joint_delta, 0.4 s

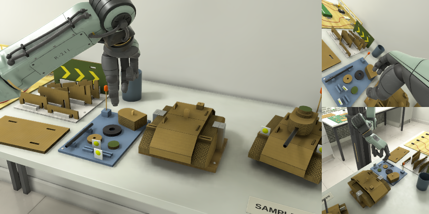R joints 72 19 101 35 -103 -57, 350 -443 1005, -1 0 -100, 100 -3 -1, 56, tips 20 19 149, 30 94 150, 8 94 150, -13 48 79. Torso joints 759. Camera -388 -559 1354, 88 1 -47, 2 -100 2

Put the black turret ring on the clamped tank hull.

R443505361515561350503t500498500i500501500m500500500r500500501
